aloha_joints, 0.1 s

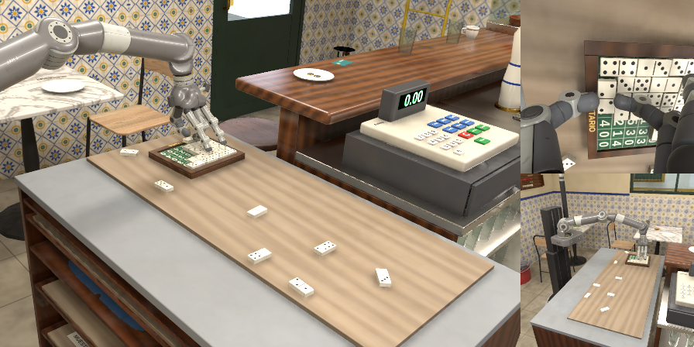R joints -37 74 -44 40 12 83 62, 790 282 51, 13 -9 -99, 27 -95 12, 18, tips 0 -22 158, 30 109 169, 0 19 160, -30 108 169. Torso joints 827. Base. Camera 80 -1200 738, 49 75 -44, 85 -52 7
[-0.654, 1.299, -0.763, 0.690, 0.214, 1.455, 1.089, 0.12, 0.000, -0.022, 0.158, 0.030, 0.109, 0.169, 0.000, 0.019, 0.160, -0.030, 0.108, 0.169, 0.827, 0.000, 0.000, 0.000]

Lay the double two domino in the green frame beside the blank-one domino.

[-0.649, 1.307, -0.762, 0.682, 0.216, 1.452, 1.091, 0.09, 0.000, -0.021, 0.158, 0.030, 0.113, 0.166, 0.000, 0.017, 0.159, -0.030, 0.112, 0.166, 0.827, 0.000, 0.000, 0.000]
